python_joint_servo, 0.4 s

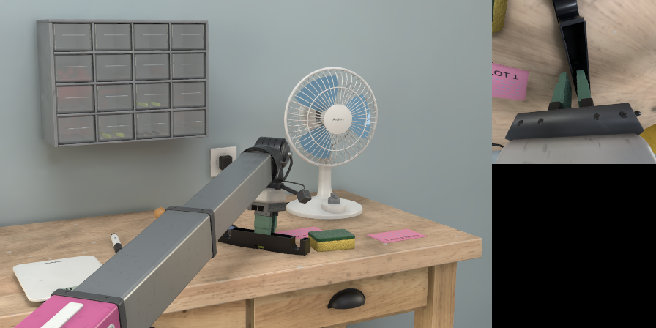R joints 1 99 308 328 1 -109 -81, 1071 -19 916, -17 3 -98, -97 16 18, 13. Camera -470 -500 1373, 93 32 -18, 32 -95 0
arm.servo_j([0.021, 1.722, 0.308, 0.328, 0.026, -1.898, -1.422])
arm.gripper.move(0.013)

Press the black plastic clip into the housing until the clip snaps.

arm.servo_j([0.021, 1.714, 0.307, 0.327, 0.026, -1.888, -1.423])
